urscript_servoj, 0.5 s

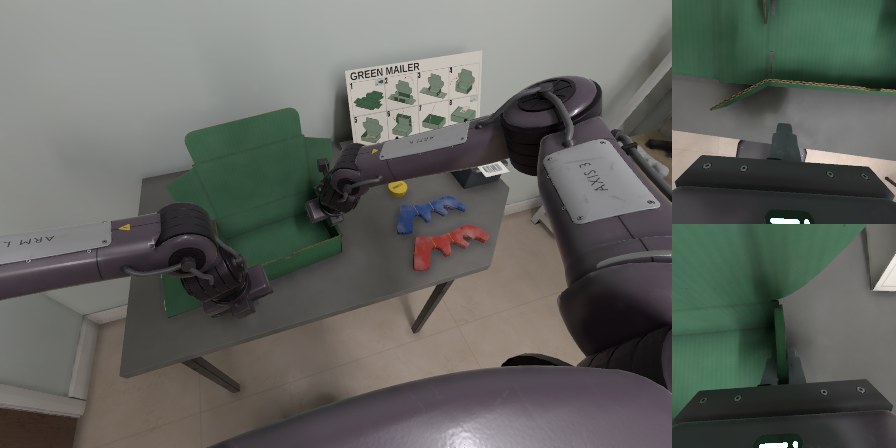R joints 90 29 -123 85 -37 -19 -44, 612 -139 31, 49 6 -87, 13 -99 0, 9. L joints 88 31 -109 113 -65 -19 -3, 408 70 61, 18 -8 -98, 12 -99 10, 0. Torso joints 748. Base. Head -17 53. Camera 120 -21 651, 58 -18 -79, -30 -96 0
servoj([1.5661, 0.5107, -2.1412, 1.4799, -0.6524, -0.3361, -0.7692]) # right
rq_move(234) # right
servoj([1.5312, 0.5414, -1.9110, 1.9784, -1.1365, -0.3365, -0.0597]) # left
rq_move(255) # left
set_torso([0.748])
set_base([0.000, 0.000, 0.0000])
set_head([-0.3009, 0.9197])

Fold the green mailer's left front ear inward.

servoj([1.5343, 0.5065, -2.1604, 1.4649, -0.6039, -0.3509, -0.7889]) # right
rq_move(255) # right
servoj([1.5569, 0.6561, -1.9693, 1.8423, -1.1461, -0.2526, -0.2723]) # left
set_torso([0.743])
set_base([0.000, 0.000, 0.0005])
